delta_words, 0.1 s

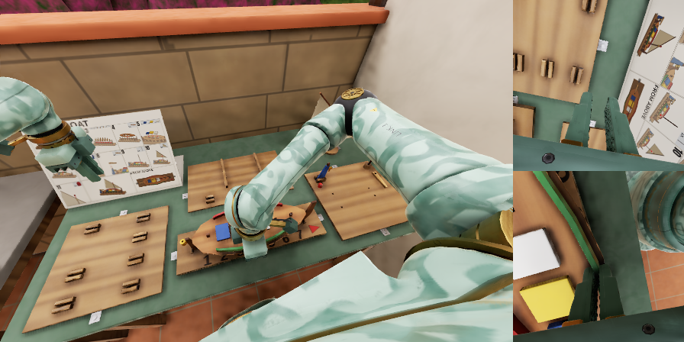R -11 481 154, 0 100 0, 20 0 -98, 5. L -451 367 309, 0 100 0, -25 0 97, 16. Base. Head -24 49. Camera 567, 0 75 66, 100 0 0

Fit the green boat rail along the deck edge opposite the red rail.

R down 4 away 1 tipaway 0 close 5 L right 0 B500500500
